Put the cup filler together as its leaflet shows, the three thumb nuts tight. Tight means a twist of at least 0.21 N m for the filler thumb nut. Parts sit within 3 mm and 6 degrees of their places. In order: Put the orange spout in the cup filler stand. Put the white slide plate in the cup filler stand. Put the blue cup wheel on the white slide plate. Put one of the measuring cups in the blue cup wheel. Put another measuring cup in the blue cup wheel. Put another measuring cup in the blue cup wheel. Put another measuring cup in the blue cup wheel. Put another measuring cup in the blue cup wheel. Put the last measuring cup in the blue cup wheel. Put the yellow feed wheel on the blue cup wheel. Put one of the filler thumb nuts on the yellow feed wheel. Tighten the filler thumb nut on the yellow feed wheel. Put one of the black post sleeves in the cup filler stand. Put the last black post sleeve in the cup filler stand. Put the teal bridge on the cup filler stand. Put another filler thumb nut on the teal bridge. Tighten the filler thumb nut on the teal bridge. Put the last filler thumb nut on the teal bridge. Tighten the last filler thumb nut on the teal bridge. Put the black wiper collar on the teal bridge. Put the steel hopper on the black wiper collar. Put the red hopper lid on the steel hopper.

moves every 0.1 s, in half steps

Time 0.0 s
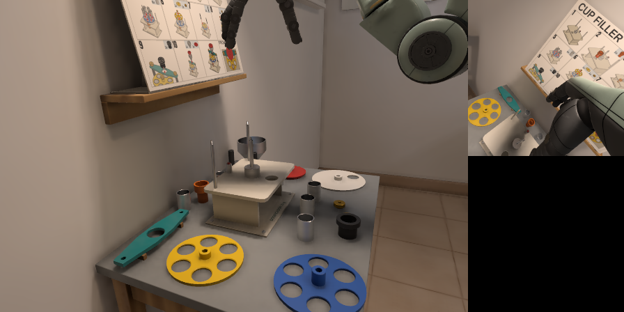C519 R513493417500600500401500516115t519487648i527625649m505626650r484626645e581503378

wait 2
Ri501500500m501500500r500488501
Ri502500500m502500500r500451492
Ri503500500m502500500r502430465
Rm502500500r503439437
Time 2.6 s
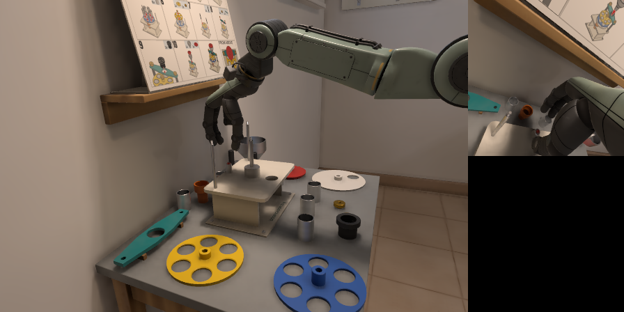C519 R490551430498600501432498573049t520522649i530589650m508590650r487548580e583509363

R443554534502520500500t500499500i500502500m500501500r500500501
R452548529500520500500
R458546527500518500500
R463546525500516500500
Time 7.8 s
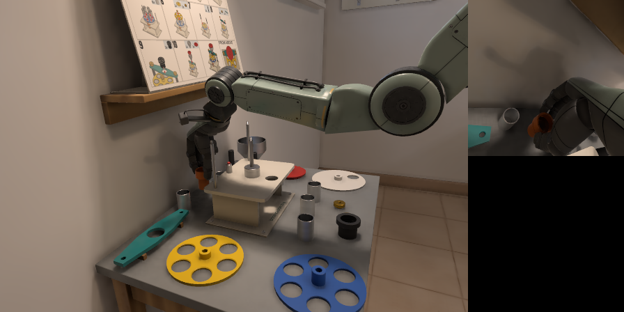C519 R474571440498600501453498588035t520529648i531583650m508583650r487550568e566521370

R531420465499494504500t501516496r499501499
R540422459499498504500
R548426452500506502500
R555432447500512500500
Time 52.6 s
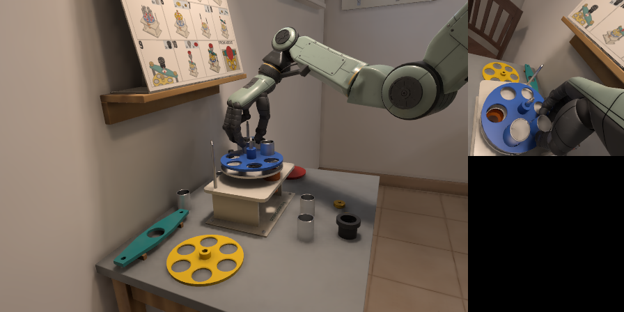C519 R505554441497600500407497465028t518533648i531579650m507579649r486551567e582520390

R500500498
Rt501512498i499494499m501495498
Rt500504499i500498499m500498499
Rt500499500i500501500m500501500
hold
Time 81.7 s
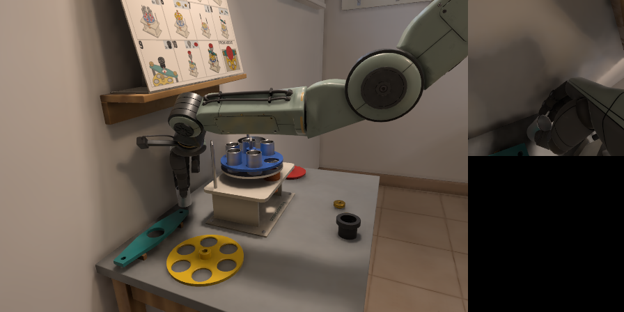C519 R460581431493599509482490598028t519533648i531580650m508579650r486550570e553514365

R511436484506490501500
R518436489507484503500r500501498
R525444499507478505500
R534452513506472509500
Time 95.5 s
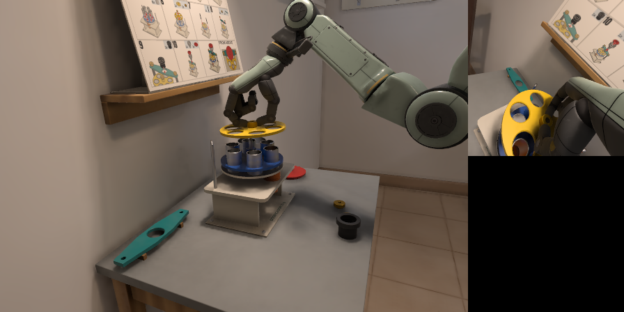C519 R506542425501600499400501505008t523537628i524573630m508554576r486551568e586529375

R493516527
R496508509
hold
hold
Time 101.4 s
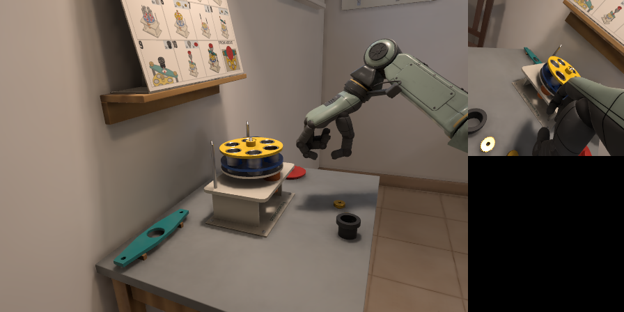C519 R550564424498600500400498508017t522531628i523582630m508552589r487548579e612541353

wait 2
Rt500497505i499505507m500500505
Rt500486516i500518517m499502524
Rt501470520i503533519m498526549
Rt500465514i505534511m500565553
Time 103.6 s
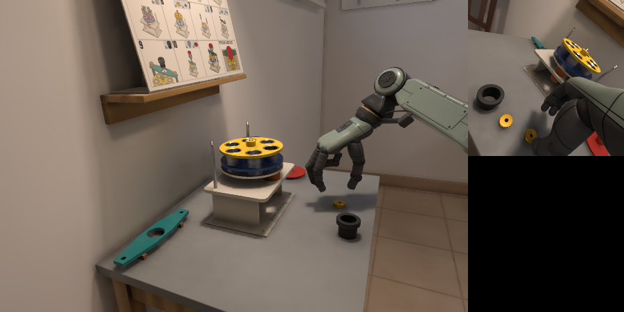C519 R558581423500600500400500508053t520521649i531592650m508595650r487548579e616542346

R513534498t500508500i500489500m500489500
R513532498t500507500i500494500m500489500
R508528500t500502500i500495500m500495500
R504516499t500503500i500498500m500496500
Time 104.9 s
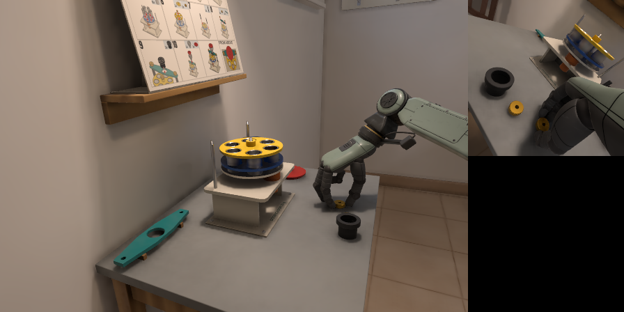C519 R561593423500600500400500508025t520534649i531576650m508578650r487548579e617542343

Rt500504500i500498500m500495500
Rt500502499i500497499m500498499
Rt501508497i499493498m500495498r500501498
Rt501515495i498490497m499493497r500500496
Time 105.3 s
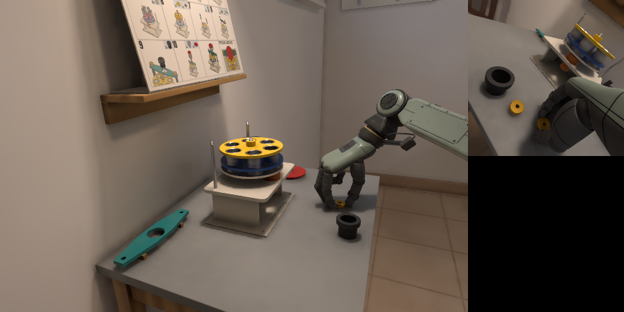C519 R561593423500600500400500508021t520535649i531574650m508575650r486548579e617542343

Rt501519495m499493497
R500502500i499491497m499493497r500500497
Rr500500497
Rt502517495r500500497
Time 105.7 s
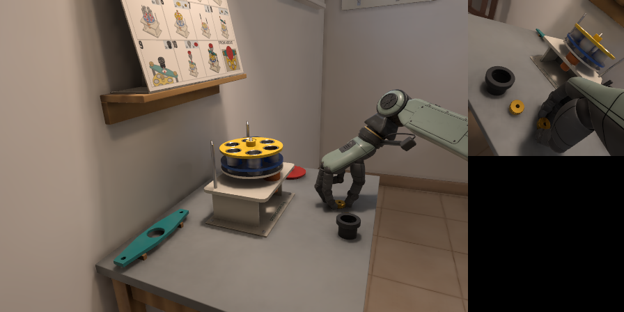C519 R561593423500600500400500508019t519536648i531573650m508574649r486549574e617542343

Rr500501497
R498492500r500501497
R498476502
R489450502r500501497
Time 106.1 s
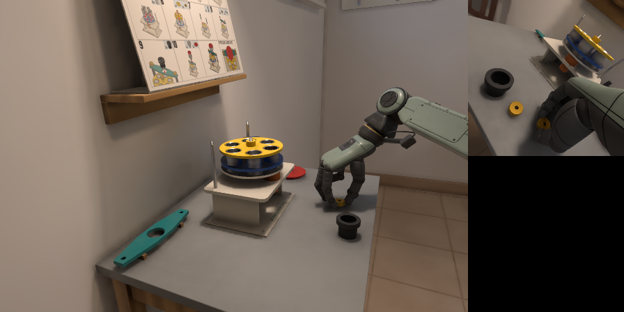C519 R561592423500600500400500508019t519536648i531573650m507574649r486549571e616542344

R479426504
R469412504
R460406507498502500500i498491497r500501498
R454406507
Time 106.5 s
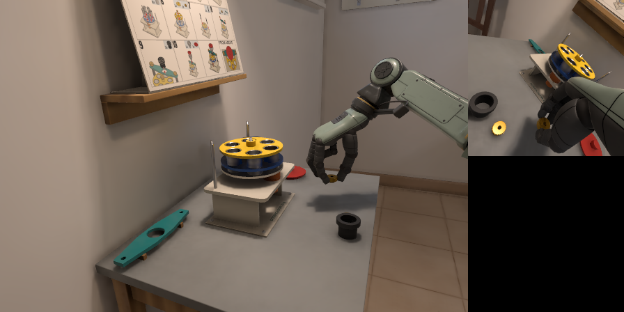C519 R554573424500600500400500509019t519536648i531573650m507574649r486550568e614541349

R450408507
R446412506
R438416506500502502500
R429424507
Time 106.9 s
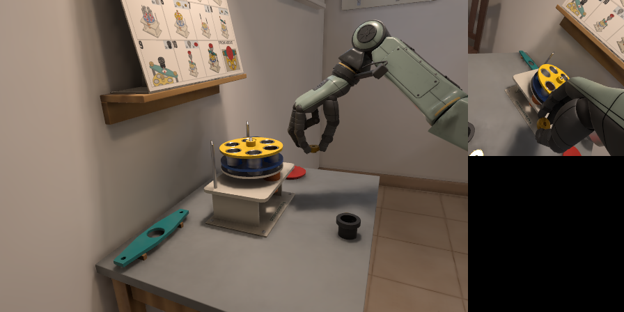C519 R542553425500600500400500510019t519536648i531573650m507574649r486551567e607539361

R419434507500500500500
R409446507500498500500
R405458506
R407474505500498502500
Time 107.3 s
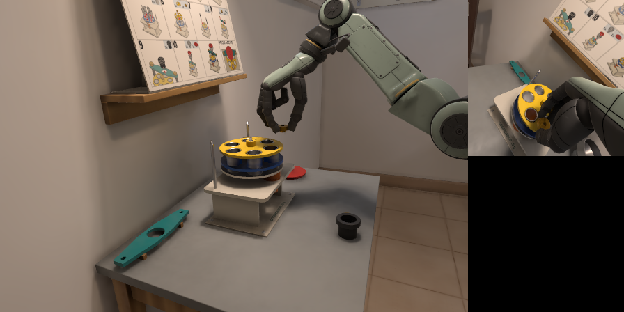C519 R522541427500600500400500509019t519536648i531573650m507574649r486551567e594533372

R414490504
R432506503
R455518503
R475518503
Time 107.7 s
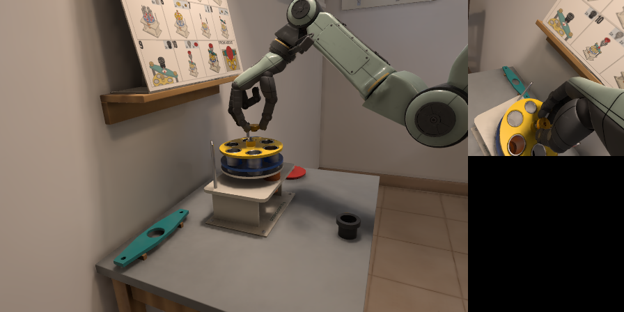C519 R507541428500600500400500509019t519536648i531573650m507574649r486551567e586529376

R492508500500498500500
R500502500
hold
hold
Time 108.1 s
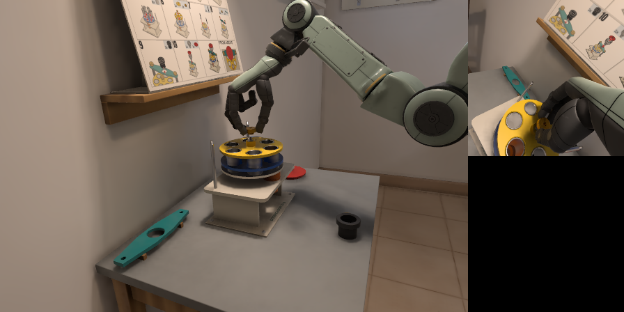C519 R506542428500600500400500508019t519536648i531573650m507574649r486551567e585529376

R500504500
R500510498500500498500
R500514498
R500514500
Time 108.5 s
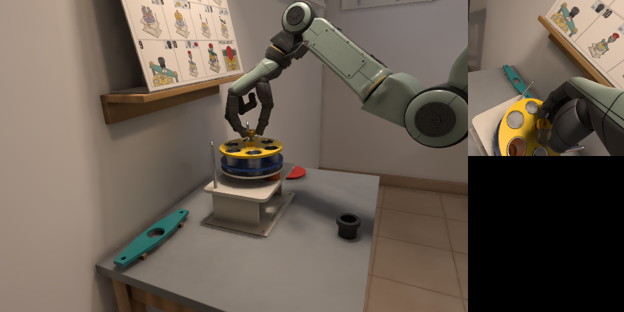C519 R506544428501600500400501508019t519536648i531573650m507574649r486551567e585529375

R500510500
hold
hold
R500502500500534500500
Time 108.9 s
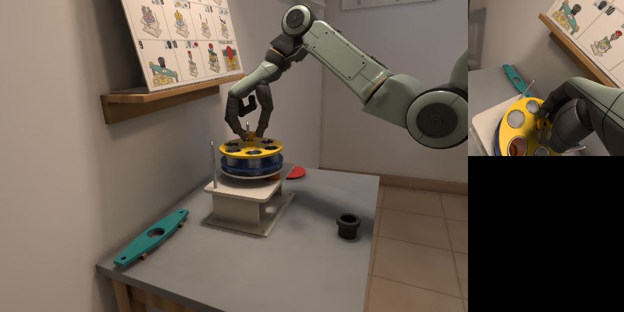C519 R506545428501600500400501508019t519536648i531573650m507574649r486551567e586530375

R500502500500568500500t504517495i498490497r500501500
R500500498500580500500
R500502500500582500500
R500502500502582498500
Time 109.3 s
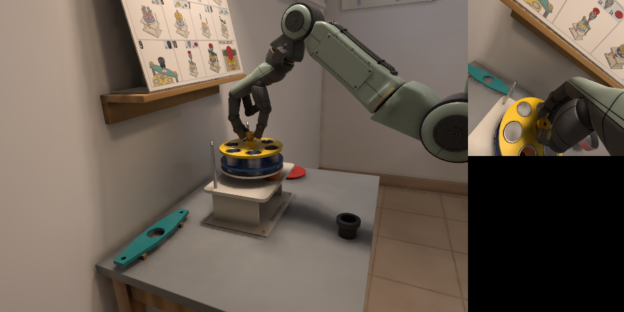C519 R506545428500600498419501559018t519537648i531573650m507574649r486552567e587533366

R500502500502580498500
R500502500500580498500
R500500500500574498500
R500498500502546498500
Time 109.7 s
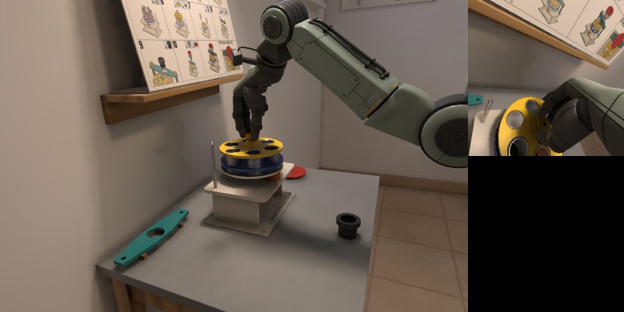C519 R506545428500600498466501594018t520536648i531574650m507574649r486552567e582532362

R500496500502516500500
R500494500
R500492500
hold
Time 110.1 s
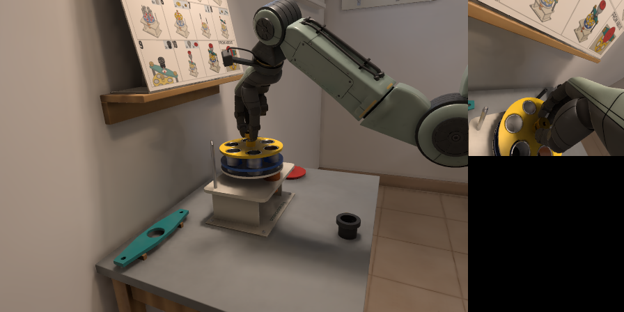C519 R506545428500600499473501596019t520536648i531574650m507574649r486552567e581532362

hold
R500494500500500500500t501509498i499494498m500497499
Rt500501500i500501500m500499500
Rt500499500m500501500
Ri500501500
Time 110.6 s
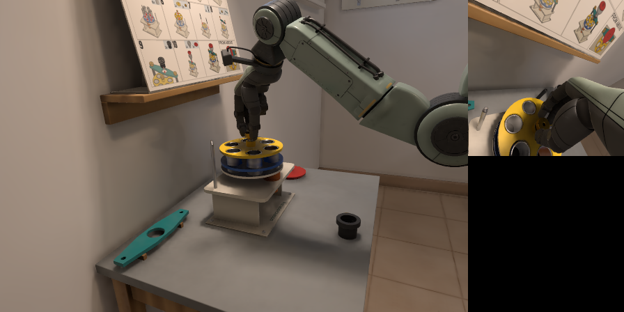C519 R506544428500600499473501596021t519535649i531575650m507575650r486552567e580532362

Rt500500499i500501500m500501500
Rt500499500i500501500m500501500
Ri500501500m500502500
hold
R500500500500488500500t500498500i500504500m500503500r500499502
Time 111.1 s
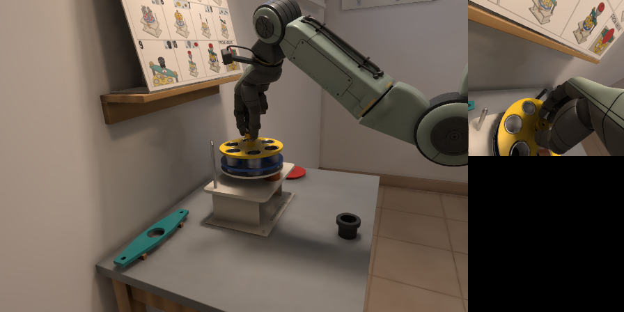C519 R506544428500600499472501596025t519533649i531577650m507577650r486552567e580532362

R500500500500464500500t500495500i500507500m500506500r500498506
R502500500500448500500
R502500500500444500500r500499506
R492502490500456500500m501502500r500499506
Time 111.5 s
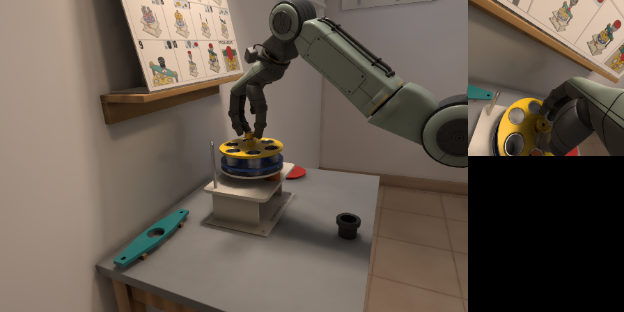C519 R506544428501600500439501579036t519529649i531583650m508583650r486550574e584533363

R476508477500480502500r500499506
R481510462502496502500i499500500r500499504
R505506450
R523500466
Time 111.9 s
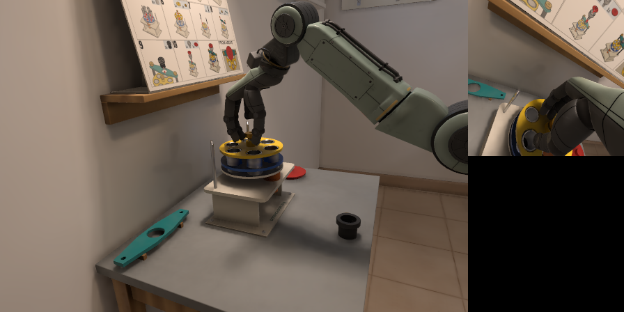C519 R504545419500600501435499576038t519528649i530583650m509587650r487549579e587535360

R527498505r500500501
R530502534498500500500m499494499
R540502544m497491498
R550502536m497486497
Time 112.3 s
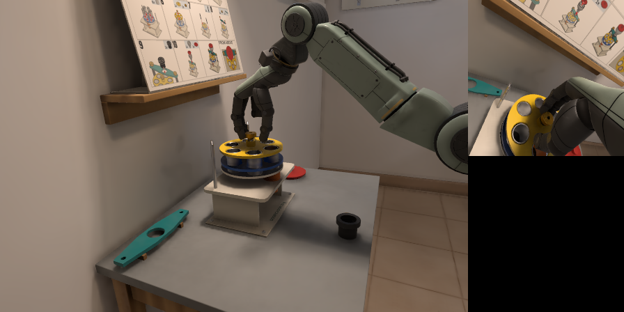C519 R508545424499600500434499575043t519528649i531586651m510593652r487549580e589535360

R553500522m497485496
R531500518i498489498m499491498
R491502525i498484497m500501500
R451502509i499486497m501504501
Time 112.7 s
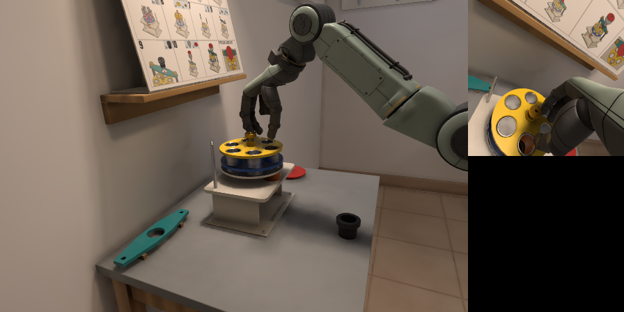C519 R512545430500600500435500576034t519528649i530583649m508580649r487549580e591535362

R428500472m501505501
R446500443i500496500
R490498437i500502501
R521498463i501505501
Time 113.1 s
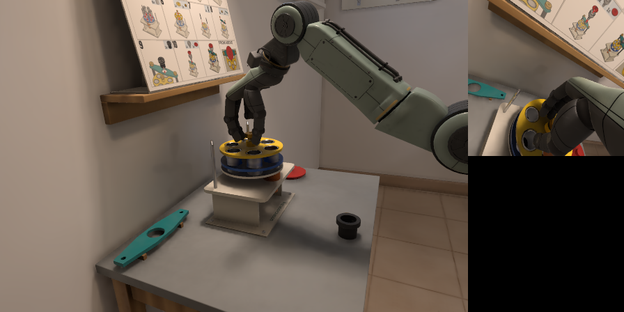C519 R504545419500600500435500576036t519528649i530579649m509588650r487549580e587535360

R525500507
R530502536i500503501m499494499
R540502544m497492499
R550502536m497486497
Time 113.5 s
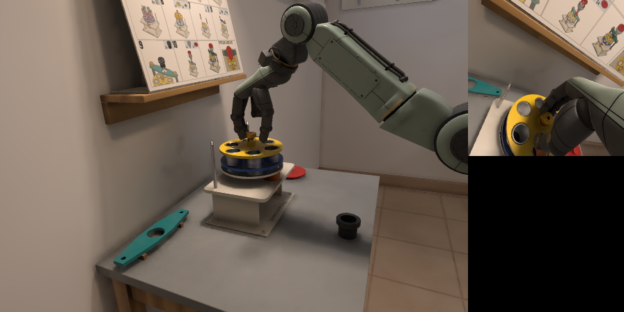C519 R509545425499600500434499575043t519528649i532590651m509590652r487549580e589535360

R555500523m498485497
R533500519i498489498
R489502524i498484498m500501500
R451502509i499487498m500504501
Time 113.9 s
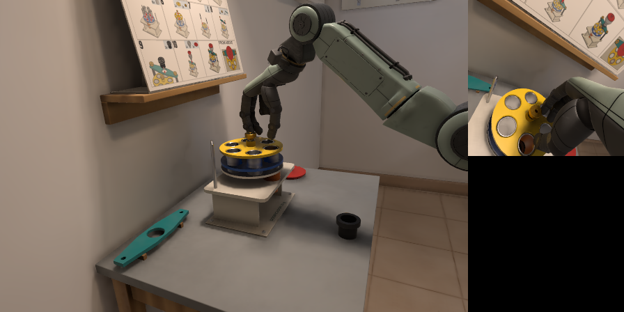C519 R512545430500600500435500576034t519528649i530583650m508580649r487549580e591535362

R428500472i500492499m501505501
R446500443
R489498439i500501500
R521498465i500505501
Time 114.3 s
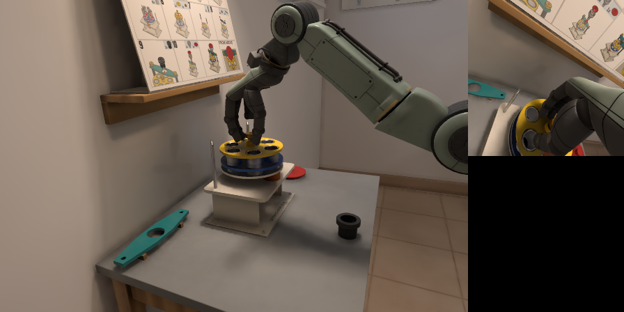C519 R504545419500600500435500576036t519528649i530579649m509587651r487549580e587535360

R525498507i500506501
R528502534m498494498
R538502544m497491498
R550502536m497486497
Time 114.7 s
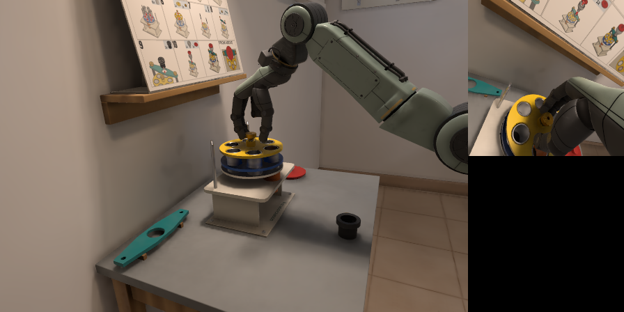C519 R508545424499600500434499575042t519528649i531586650m509593652r487549580e589535360

R553500522m498485496
R533500519i498489498
R491502525i498484498m500501500
R451502509i499486498m501505502
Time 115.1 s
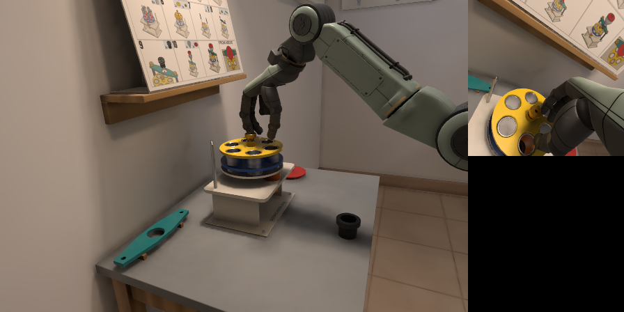C519 R513545430499600500435500576035t519528649i531586650m507579648r487549580e591535362

R428500472i499491499
R445500445i500495499
R489498439i500501500
R521498463i501505501
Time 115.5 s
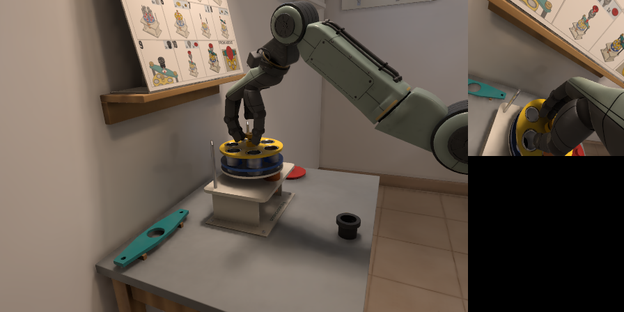C519 R504545419500600500435500576036t519528649i530579649m509587651r487549580e586535360

R525498507i501506501
R530502536m499494498
R540502544m497492498
R550502536m497486497
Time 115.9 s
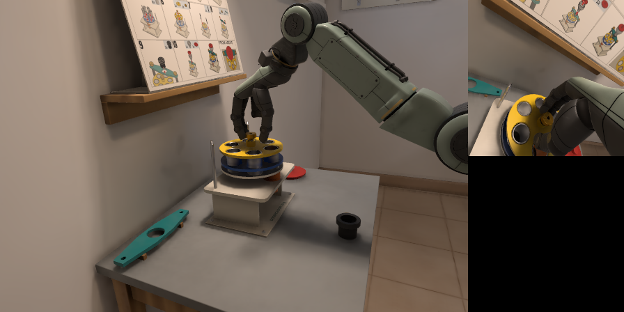C519 R508545424499600500434499575042t519528649i532585650m509593652r487549580e589535360

R553500522i499498500m498485496
R533500521i497489499m499491497
R491502527i497483498m500501500
R451502509i498485498m501504502
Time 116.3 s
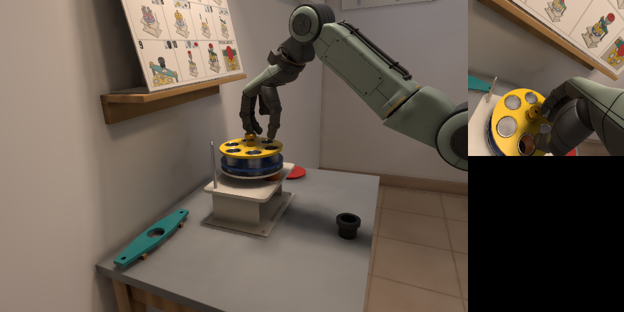C519 R513545430499600500435500576035t519528649i531585650m507579648r487549580e590535362

R428500472m501505502
R446500443
R489498439i501501500
R521498465i501505501
